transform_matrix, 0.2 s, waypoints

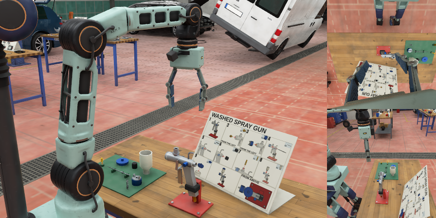R 415 -89 418, -1 -1 -100, -27 96 0, 91. Base. Camera -471 -679 743, 75 58 -31, 61 -79 0
matrix: -0.962 -0.274 -0.005 0.415 -0.274 0.962 -0.006 -0.089 0.007 -0.004 -1.000 0.418; gripper: 0.091
base: 0.000 0.000 0.000

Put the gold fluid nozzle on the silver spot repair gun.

matrix: -0.858 -0.514 -0.008 0.415 -0.514 0.858 0.000 -0.032 0.007 0.004 -1.000 0.397; gripper: 0.051
